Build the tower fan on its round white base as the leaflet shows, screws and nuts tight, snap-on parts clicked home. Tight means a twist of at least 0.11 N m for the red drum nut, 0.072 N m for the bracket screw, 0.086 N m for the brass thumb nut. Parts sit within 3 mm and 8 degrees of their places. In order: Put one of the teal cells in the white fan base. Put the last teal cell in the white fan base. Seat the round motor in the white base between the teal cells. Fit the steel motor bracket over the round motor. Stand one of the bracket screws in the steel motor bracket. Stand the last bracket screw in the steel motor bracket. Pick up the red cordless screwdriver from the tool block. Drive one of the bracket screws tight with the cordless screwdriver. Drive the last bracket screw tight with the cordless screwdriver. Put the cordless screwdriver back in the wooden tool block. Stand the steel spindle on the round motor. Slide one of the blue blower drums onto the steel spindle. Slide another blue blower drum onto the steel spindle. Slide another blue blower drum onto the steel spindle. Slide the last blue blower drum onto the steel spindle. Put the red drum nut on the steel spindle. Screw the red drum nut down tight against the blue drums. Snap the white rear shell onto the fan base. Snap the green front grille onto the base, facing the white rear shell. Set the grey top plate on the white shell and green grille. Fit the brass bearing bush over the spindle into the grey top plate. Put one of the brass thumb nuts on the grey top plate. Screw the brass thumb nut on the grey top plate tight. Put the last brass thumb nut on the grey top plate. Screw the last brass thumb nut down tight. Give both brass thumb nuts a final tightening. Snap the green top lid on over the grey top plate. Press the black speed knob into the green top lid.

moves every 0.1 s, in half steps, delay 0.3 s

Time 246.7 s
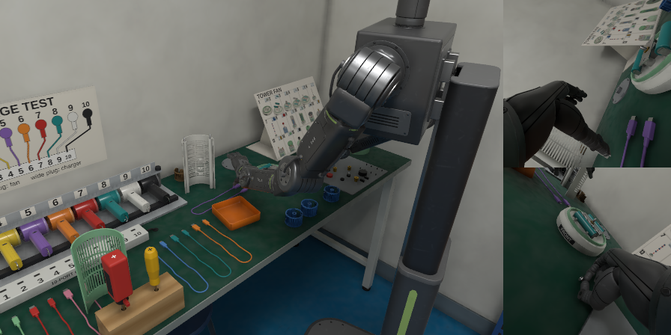C529 R564698582489599505410487541000t515531591i516543592m506537556r492535551l482534546e649616553 L495677560458571556499562421081t513510603i518411604m503410605r489410602l476412586e538622457

Rt500499500i500501500m500500499
Rt500498500i500502500
Rt500497500i500503500
Rt500494500i499508500m500500502r500500502l500500501
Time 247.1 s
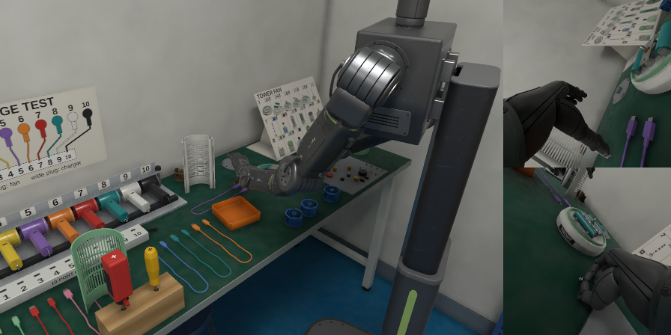C529 R564698582489599505410487541000t515531591i516543591m506537557r492535551l482534546e649616553 L495677560458571556499562421081t513510603i518411604m503410605r489410602l476412586e538622457

Rt500496499i499508500m500500504l500499502
Rm500500505l500499503
Rr500500502
Rt500501500
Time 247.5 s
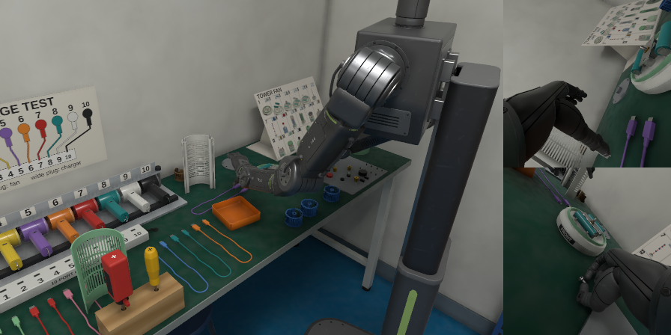C529 R564698582489599505410487541004t515527591i516549591m506536557r492535552l482534546e649616553 L495677560458571556499562421081t513510603i518411604m503410605r489410602l476412586e538622457

Rm500500501r499500502l500500501
Rl500500501
R500494498
R500488498r500499501
R498484496507502493500
R497482492516502482500
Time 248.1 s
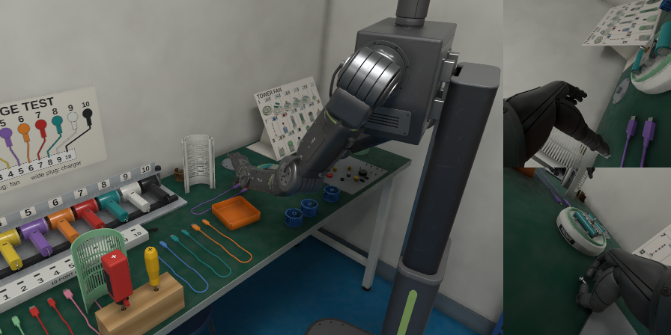C529 R564698582489599505410487541006t515526590i515553591m506536562r491535555l482533550e649616553 L495677560458571556499562421081t513510603i518411604m503410605r489410602l476412586e538622457

R494484485530504469500e487528456
R492484483539506460500
R492486485536506464500
R495488491525506475500
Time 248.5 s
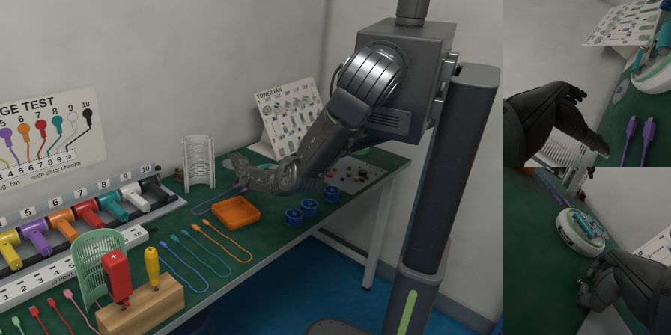C529 R564696582492599508409489541006t515526590i515553591m506536562r491534555l482533550e650616551 L495677560458571556499562421081t513510603i518411604m503410605r489410602l476412586e538622457

hold
hold
hold
hold
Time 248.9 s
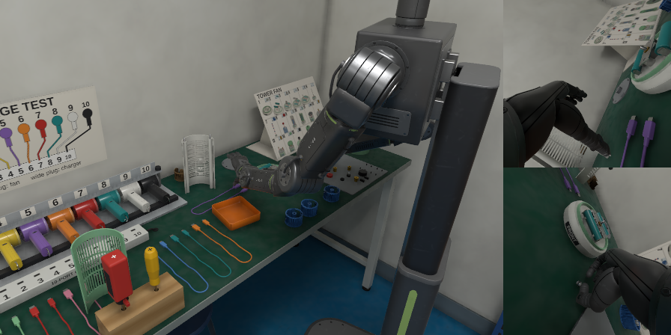C529 R563694580510596525409498542006t515526590i515553591m506536562r491534555l482533550e646621544 L495677559458571556499562421081t513510603i518411604m503410605r489410602l476412586e538622457

R500502496515502492500
R501504494532504484500
R499506492545506477500
R499506490549506476500
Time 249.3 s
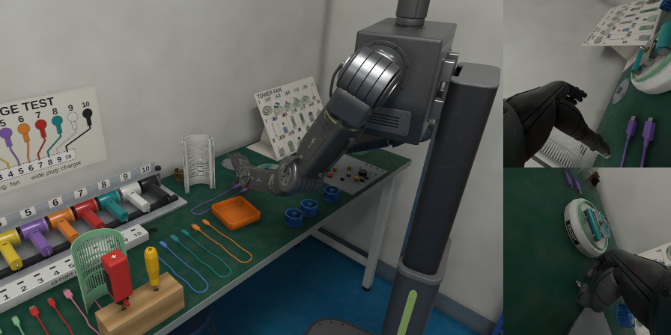C529 R563694580514595528410500543006t515526590i515553591m506536562r491534555l482533550e645622543 L495677560458571556499562421081t513510603i518411604m503410605r489410602l476412586e538622457

R499506490551506474500
R499506492549506476500
R499502494538504482500
hold
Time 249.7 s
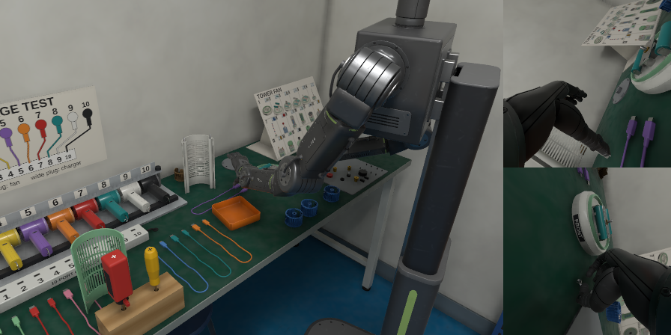C529 R564695580524586546411501546006t515526590i515553591m506536562r491534555l482533550e641626535 L495677559458571556499562421081t513510603i518411604m503410605r489410602l476412586e538622457

hold
hold
hold
hold
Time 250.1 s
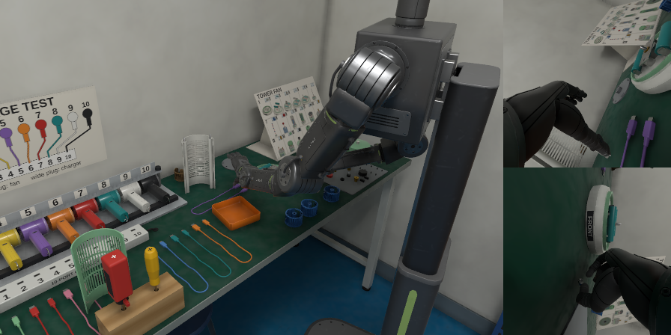C529 R564695580534571561412500548006t515526590i515553591m506536562r491534555l482533550e635629528 L495677559458571556499562421081t513510603i518411604m503410605r489410602l476412586e538622457

R502502498500494500500
R502504498500482500500
R502508498500478498500
R502508498500482500500
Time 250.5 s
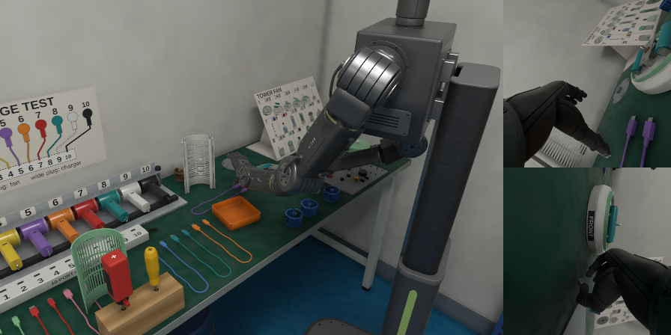C529 R564695580534569563412500548006t515526590i515553591m506536562r491534555l482533550e634629528 L495677559458571556499562421081t513510603i518411604m503410605r489410602l476412586e538622457

R502506498
R500506498
hold
R500502498
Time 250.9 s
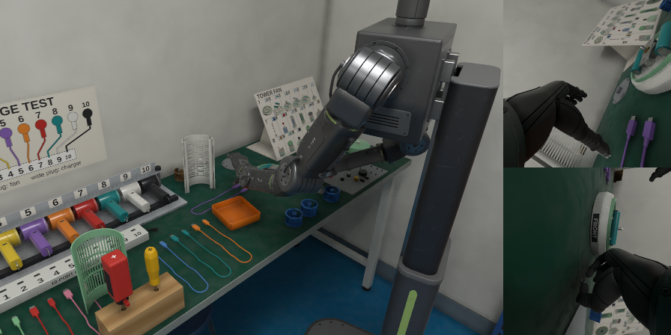C529 R564696580528569566408500539006t515526590i515553591m506536562r491534555l482533550e637628530 L495677559458571556499562421081t513510603i518411604m503410605r489410602l476412586e538622457

hold
hold
Rt500502500i500497500
Rt500504500i500495500
hold
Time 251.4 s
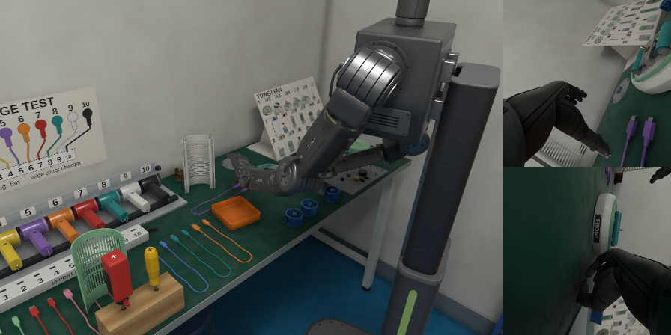C529 R564697580527569566408500538006t515526590i515553591m506536562r491534555l482533550e637628530 L495677559458571556499562421081t513510603i518411604m503410605r489410602l476412586e538622457

Rt500503500i501495500
Rt500502500i501495500
Rt500498500i500499500
Rt500501498i500499498m500500499r500500499l500500499
Ri500499498m500500498r500500497l500500498
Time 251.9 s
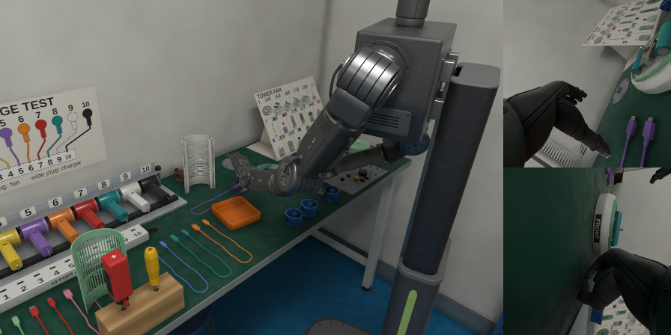C529 R564697580527569566408500538000t515530590i515548592m506536562r491534555l482533550e637628530 L495677559458571556499562421081t513510603i518411604m503410605r489410602l476412586e538622457

Rt500504499i500497499m500500497l501500498
Rt500503500m500500497l501500498
Rr500501498
Rm500500498l500501499
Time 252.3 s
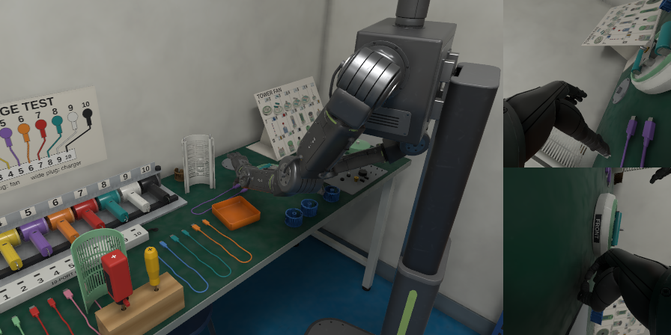C529 R564697580527569566408500538000t515530590i516547591m506536561r491534554l482533549e637628530 L495677559458571556499562421081t513510603i518411604m503410605r489410602l476412586e538622457

Rl500501499
hold
hold
hold
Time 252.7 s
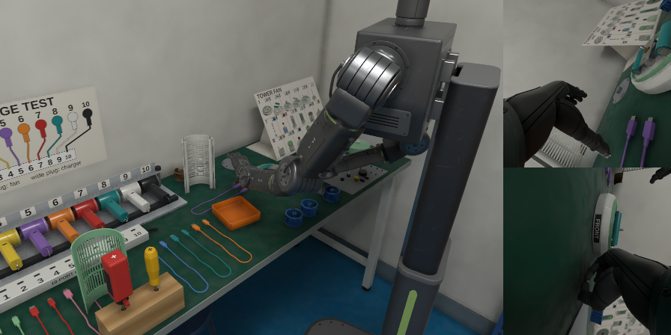C529 R564697580527569566408500538000t514530591i515547592m506536558r492534552l482533547e637628530 L495677559458571556499562421081t513510603i518411604m503410605r489410602l476412586e538622457

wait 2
R500494498
R500490498
R500482498
R502476498
R502480498
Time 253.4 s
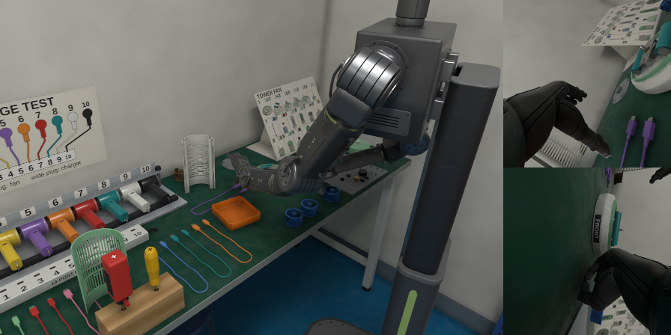C529 R563697580527569566408500538000t514530591i515547592m506536557r492534551l482534546e637628530 L495677559458571556499562421081t513510603i518411604m503410605r489410602l476412586e538622457

hold
hold
hold
R500498498
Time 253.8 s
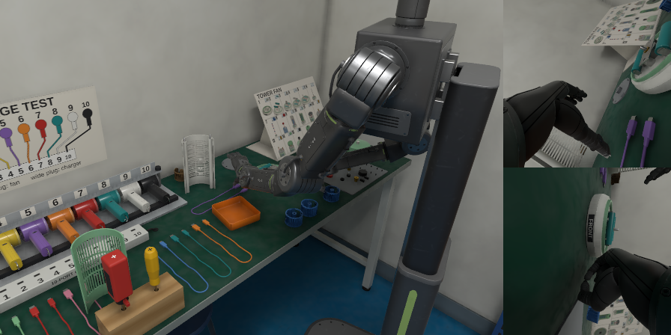C529 R564694580527570566408500538000t514530591i515547592m506536557r492534551l482534546e639627530 L495677559458571556499562421081t513510603i518411604m503410605r489410602l476412586e538622457

hold
R498490500494500503500
R496478502479502510500
R491464505466502514500
R489458507457502519500e529480548
R487454507455502521500e529478558
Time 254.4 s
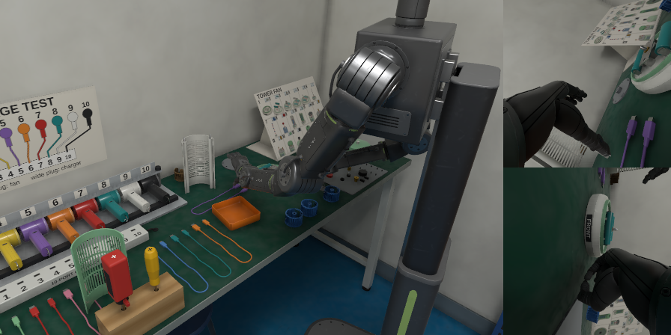C529 R563693580527571565408500538000t514530591i515547592m506536557r492534551l482534546e639627531 L495677559458571556499562421081t513510603i518411604m503410605r489410602l476412586e538622457

R485456506455502521500e525476561
R483458508455504521500
R477462507455504523500
R471468509455504523500
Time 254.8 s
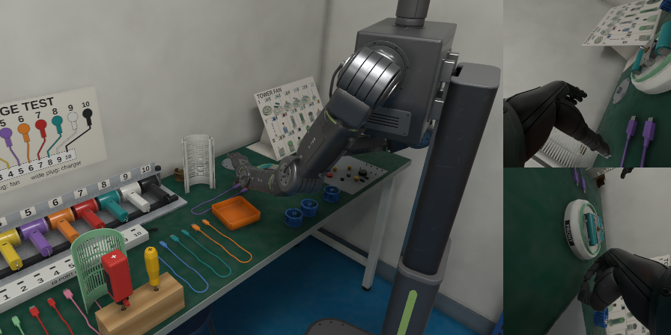C529 R561687581520586547408500540000t514530591i515546592m506536557r492534551l482534546e643624537 L495677560458571556499562421081t513510603i518411604m503410605r489410602l476412586e538622457

R462474512455502523500t501503498r500500499
R458480513455502523500t501504498i501496498l500500499
R454484513455502525500m500501499
R454486513455504525500r500501499
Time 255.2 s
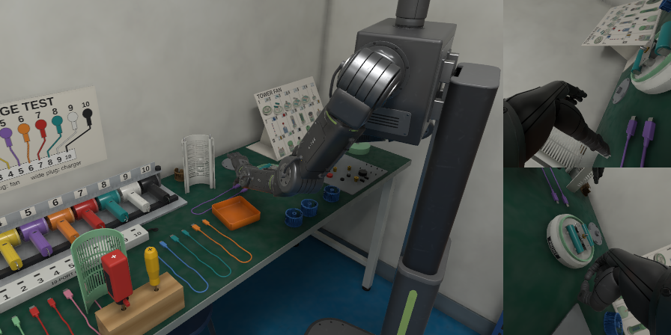C529 R557682582509597523409499542000t514530591i515546592m506536557r492534551l482534546e646621546 L495677560458571556499562421081t513510603i518411604m503410605r489410602l476412586e538623457

R454486513455504525500
R454486513455504525500
R454486515455504523500
R454488513455502523500
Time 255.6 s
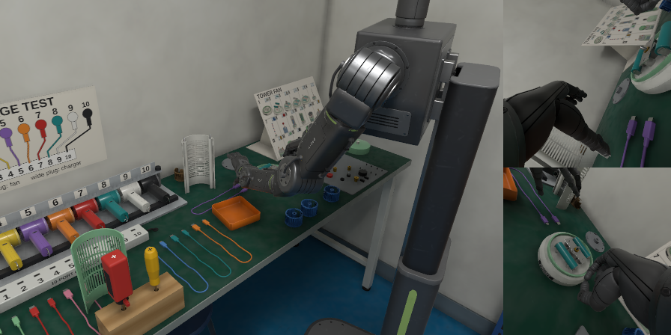C529 R549680583496600498410497543000t515530591i516546592m506537556r492535550l482534546e643618555 L495677560458571556499562421081t513510603i518411604m503410605r489410602l476412586e538623457

R454488513457504523500
R460494513461504522500
R465504510468504516500
R471512509476502513500
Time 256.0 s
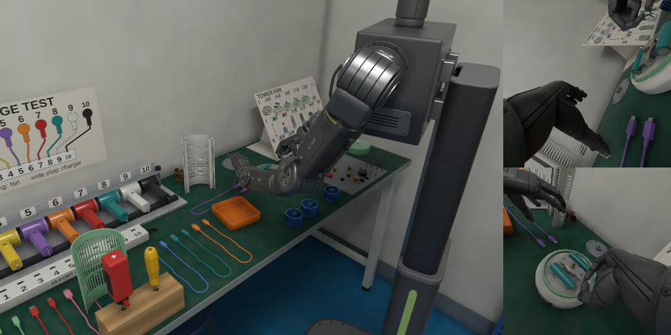C529 R542679584485596476411497545000t515530591i516546592m506537556r492535550l482534545e638614564 L495677560458571556499562421081t513510603i518411604m503410605r489410602l476412586e538623457

R475520505483502510500i500497499
R483520504489502507500
R490512501
Rt501504498i501496497
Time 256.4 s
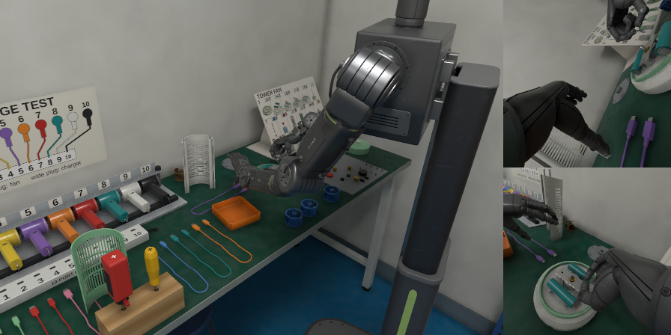C529 R535679586475587458412497547000t515530591i516546592m506537556r492535550l482534545e631614567 L495677560458571556499562421081t513510603i518411604m503410605r489410602l476412586e538623457

R498500496500500502500
hold
Ri501496498
R500498498
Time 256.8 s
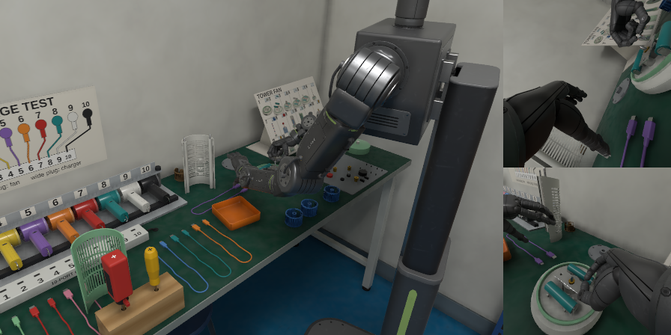C529 R533681587472585455412497548000t515530590i516546592m506537556r492535550l482534545e627616566 L495677560458571556499562421081t513510603i518411604m503410605r489410602l476412586e538623457

R500498498500504500500
R502500498500524498500
R504502496500544498500t499502499
R503500492500560500500
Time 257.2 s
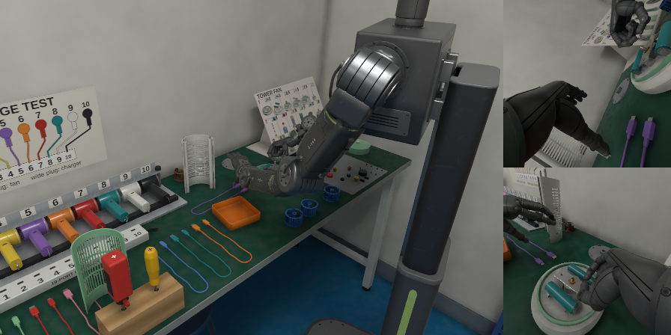C529 R533681587472585455412497548000t515530590i516546592m506537556r492535550l482534545e627616565 L495677560458571556499562421081t513510603i518411604m503410605r489410602l476412586e538623457

R501496492502558504500
R501496494
R502498498502520502500t500502500i500498500
hold
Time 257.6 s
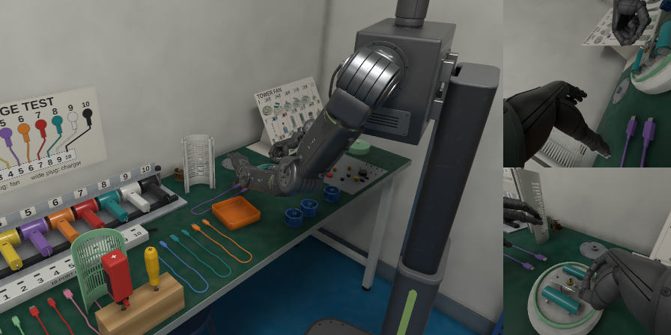C529 R533682587463585462426498567000t515533589i516543591m506537556r492535550l482534545e630617563 L495677560458571556499562421081t513510603i518411604m503410605r489410602l476412586e538623457

Rt500501500i500499500
Rt500502500i500498499
Rm500499501r500500501
R500498496505500495500t500501500
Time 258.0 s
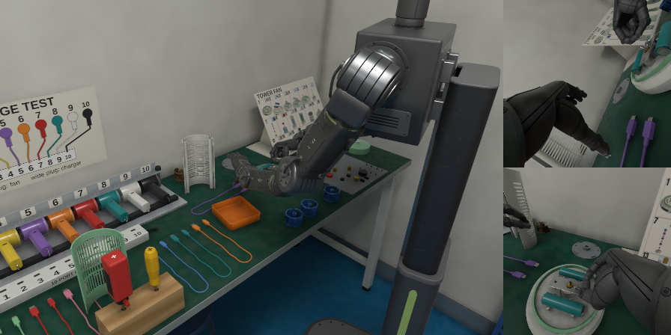C529 R533682587458584467435497576000t515533590i516543591m506537556r492535550l482534545e632621555 L495677559458571556499562421081t513510603i518411604m503410605r489410602l476412586e538623457

R497498492520496480500t500499500i500502500m500500502r500500502l500500501
R495498489536494464500t500495500i499506500m499500504r500498503l501499502
R495496489548494453500t500494500i499508500m499500504r500499504l501499503
R495496491554496448500i499507500m500499503r500499503
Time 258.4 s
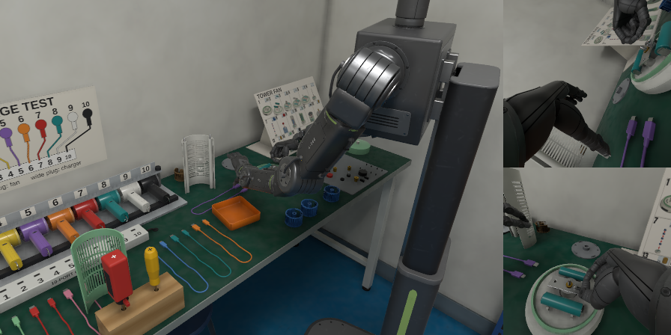C529 R533682587459586468435497576000t515533590i516543591m506537557r492535551l482534546e632622555 L495677560458571556499562421081t513510603i518411604m503410605r489410602l476412586e538623457

R493496491557496446500m500500502
R493496491557496446500r500500501l500500501
R493496489557496446500l500500501
R491496489557496446500l500500501
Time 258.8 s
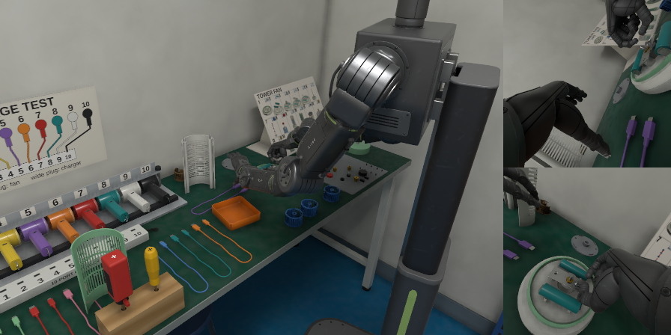C529 R533682586483598490431495572003t515528590i515551591m505536561r492534555l483533549e627626548 L495677559458571556499562421081t513510603i518411604m503410605r489410602l476412586e538623457

R491498487555494444500
R491498487555494444500
R493500487555494444500
R493500487557494446500
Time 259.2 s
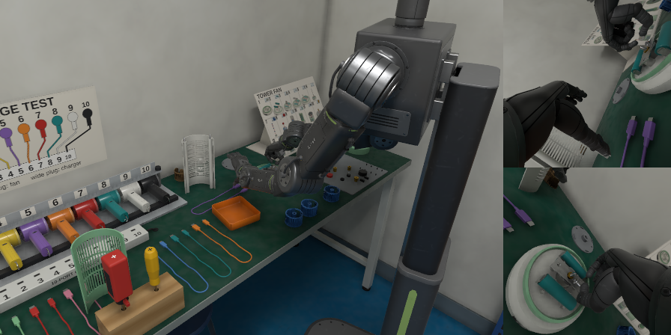C529 R533683586513597521427495568005t515527590i515552591m505537562r492534555l482533550e618628542 L495677560458571556499562421081t513510603i518411604m503410605r489410602l476412586e538623457

R493502487557494446500e427492489
R493500487550494452500
R497498492534496466500
hold
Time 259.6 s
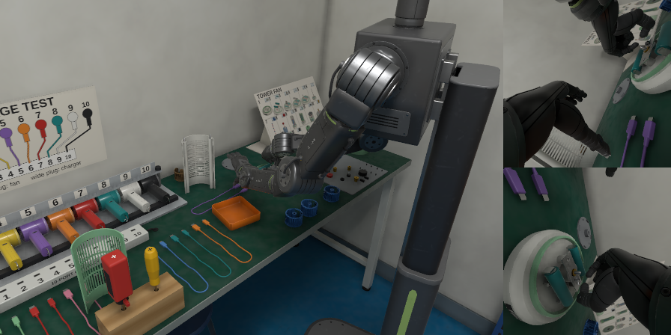C529 R533683585539578549424498565005t515527590i515552591m505537562r492534555l482533550e607629538 L495677559458571556499562421081t513510603i518411604m503410605r489410602l476412586e538623457

R500498498507498493500
hold
hold
hold
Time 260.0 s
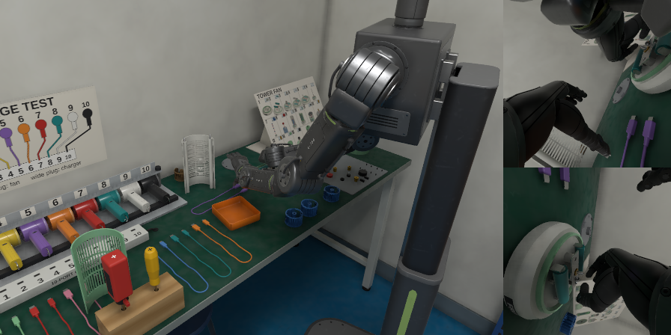C529 R532682584551559563422500563005t515527590i515552591m505537562r492534555l482533550e599628537 L495677559458571556499562421081t513510603i518411604m503410605r489410602l476412586e538623457

R500500498
R502504498
R502510498
R502512498
R500512500500502500500
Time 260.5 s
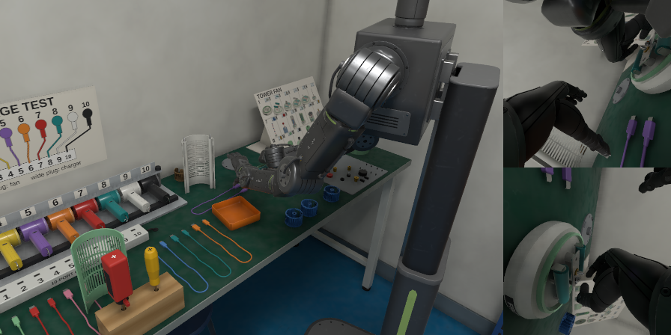C529 R532682584551559563422500562005t515527590i515552591m505537562r492534555l482533550e599628537 L495677559458571556499562421081t513510603i518411604m503410605r489410602l476412586e538623457

R500510500
R500508500
R502506498
R502504498
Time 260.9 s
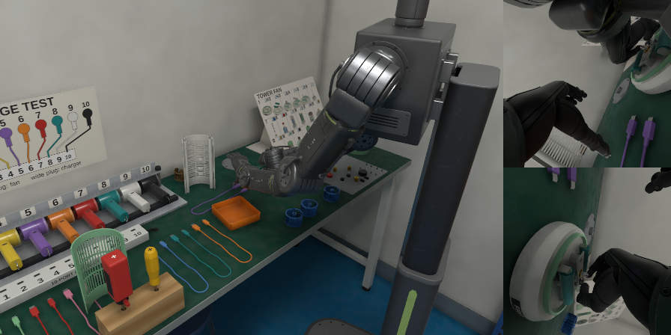C529 R532684584551559563422500563005t515527590i515552591m505537562r492534555l482533550e598627537 L495677559458571556499562421081t513510603i518411604m503410605r489410602l476412586e538623457

hold
hold
hold
Rt500503500i500497500
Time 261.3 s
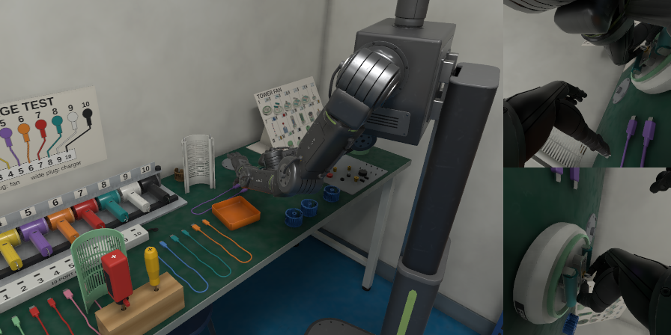C529 R532685584551559563422500563005t515527590i515552591m505537562r492534555l482533550e597627537 L495677559458571556499562421081t513510603i518411604m503410605r489410602l476412586e538623457

R502500500t500504500i500496500
Ri501495500
Rt500503500i501495500
Rt500498500i500499500
Rt500500499i500499499m500500499r500500499
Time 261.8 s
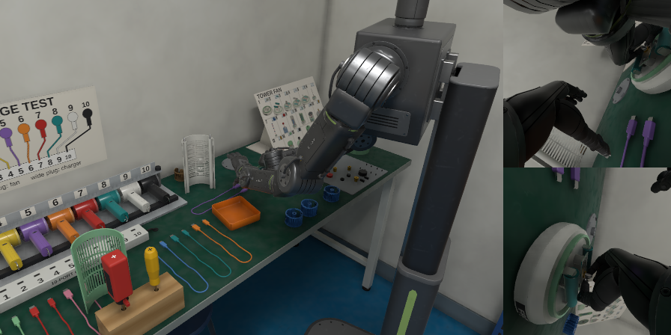C529 R532686584551559563422500563001t514530590i515550592m505536562r492534555l482533550e597627537 L495677559458571556499562421081t513510603i518411604m503410605r489410602l476412586e538623457

Rt500501499i500498499m500500498r500500498l500500499
Rm500500498l500500498
R502498498m500500498r500500498
hold
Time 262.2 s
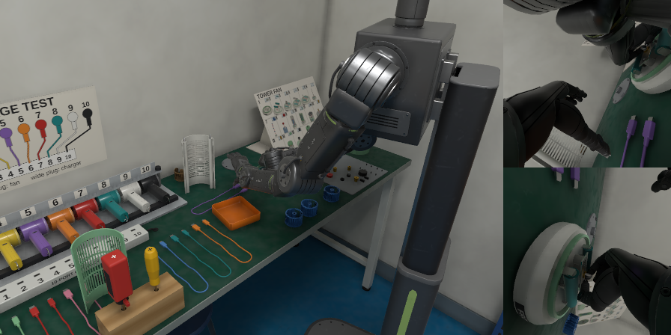C529 R532686585551559563422500563000t514530590i515548591m505537562r492534555l482533550e597627537 L495677559458571556499562421081t513510603i518411604m503410605r489410602l476412586e538623457

hold
hold
hold
R502498500
R504498500
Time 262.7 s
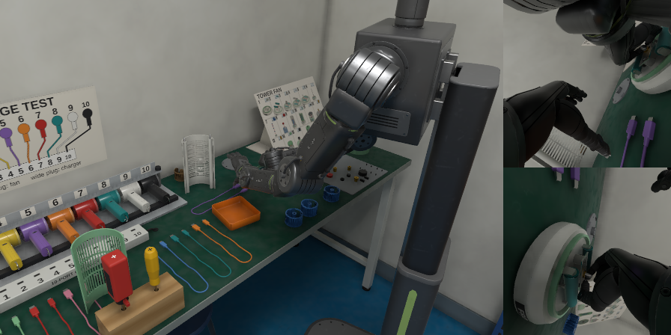C529 R532686584551559563422500563000t514530590i515547592m505537559r492534553l482533548e597627537 L495677559458571556499562421081t513510603i518411604m503410605r489410602l476412586e538623457

hold
hold
hold
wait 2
R500496498498500502500
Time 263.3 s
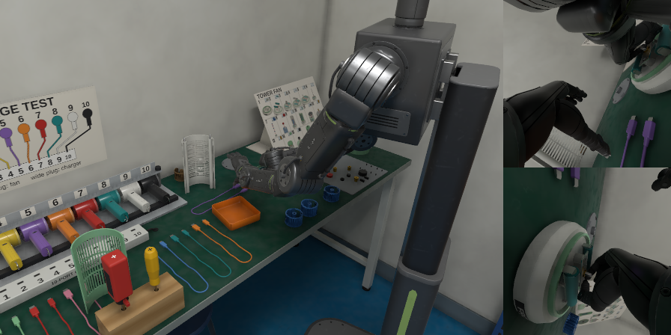C529 R533686585551559563422500563000t514530590i515547592m505537559r492534553l482533548e597627537 L495677559458571556499562421081t513510603i518411604m503410605r489410602l476412586e538623457

R502492500482500514500
R504488502466502528500
R505486505455502539500
R507486507450502545500
R507486507448502546500
R507486509448504546500
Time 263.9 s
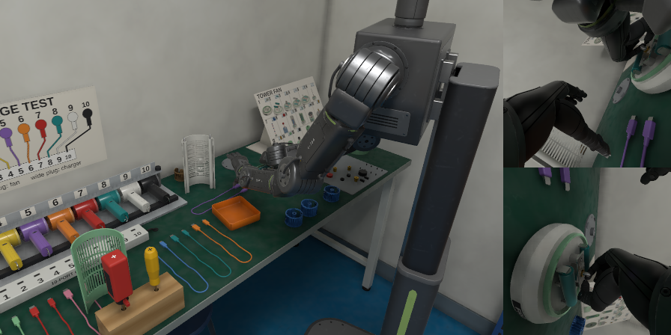C529 R532685585548566558423500563000t514530590i515547592m505537559r492534553l482533548e600628538 L495677559458571556499562421081t513510603i518411604m503410605r489410602l476412586e538623457

R505488509448504546500
R505490509448504548500
R507492511446502548500
R509492511446502548500e554486541
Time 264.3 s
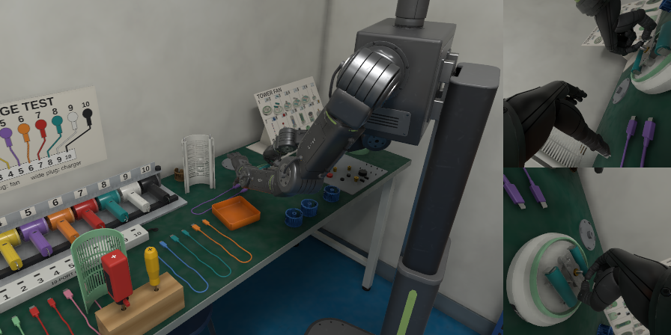C529 R533684585526592531424500565000t514530590i515547592m505537559r492534553l482533548e611629540 L495677559458571556499562421081t513510603i518411604m503410605r489410602l476412586e538623457

R509494511446504546500e549482544
R509496509446504546500
R509500509446504546500
R509500511448504544500
